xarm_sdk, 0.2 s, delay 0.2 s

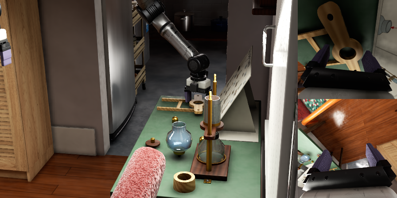R 537 12 379, 0 0 -100, 0 -100 0, 94. L -188 465 34, -1 0 -100, 14 99 0, 89. Base. Camera 1733 1199 845, -83 -42 -36, -44 90 -3
right.set_servo_cartesian([537.4, 12.3, 379.3, 180.0, 0.0, 0.0])
right.set_gripper_position(850)
left.set_servo_cartesian([-188.2, 465.1, 34.3, -179.8, -0.3, 171.9])
left.set_gripper_position(808)
base.move(0.0, 0.0, 0.0)

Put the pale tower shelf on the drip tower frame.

right.set_servo_cartesian([537.3, 12.3, 379.3, 180.0, 0.0, 0.0])
left.set_servo_cartesian([-187.9, 465.6, 25.8, -180.3, -0.2, 171.9])
base.move(0.0, -0.1, 0.0)
